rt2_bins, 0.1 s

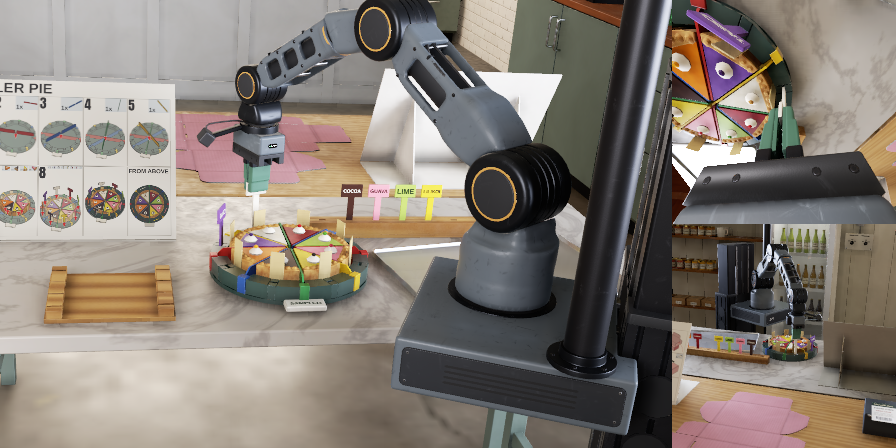R 541 -289 127, 0 0 -100, 77 -64 0, 3. Base. Camera 0 1353 721, 21 -91 -36, -96 -26 8

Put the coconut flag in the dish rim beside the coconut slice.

0 128 128 124 128 128 128 255 128 128 128
